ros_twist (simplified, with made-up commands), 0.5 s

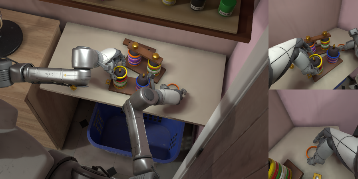R 681 -279 29, 68 14 -72, 17 -98 -3, 45, tips 12 9 134, 16 93 136, 7 47 80, -11 43 71. L 605 -54 124, 0 -37 -93, -100 -1 1, 37, tips 12 -12 134, 17 -83 136, 7 -47 76, -11 -44 68. Base. Camera 13 -385 1287, 41 18 -89, 44 -90 2

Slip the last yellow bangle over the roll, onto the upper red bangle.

right_twist: {linear: {x: 0.000, y: 0.000, z: 0.000}, angular: {x: 0.00, y: 0.00, z: 0.00}}
right_gripper: {position: 0.045}
right_thumb: {thumb_x: 0.000, thumb_y: 0.000, thumb_z: 0.000}
right_index: {index_x: 0.000, index_y: 0.000, index_z: 0.000}
right_middle: {middle_x: 0.000, middle_y: 0.000, middle_z: 0.000}
right_ring: {ring_x: 0.000, ring_y: 0.000, ring_z: 0.000}
left_twist: {linear: {x: -0.001, y: 0.001, z: -0.035}, angular: {x: 0.00, y: 0.00, z: 0.00}}
left_gripper: {position: 0.022}
left_thumb: {thumb_x: 0.000, thumb_y: 0.000, thumb_z: 0.000}
left_index: {index_x: 0.000, index_y: 0.000, index_z: 0.000}
left_middle: {middle_x: 0.000, middle_y: 0.000, middle_z: 0.000}
left_ring: {ring_x: 0.000, ring_y: 0.000, ring_z: 0.000}
cmd_vel: {linear: {x: 0.000, y: 0.000}, angular: {z: 0.000}}
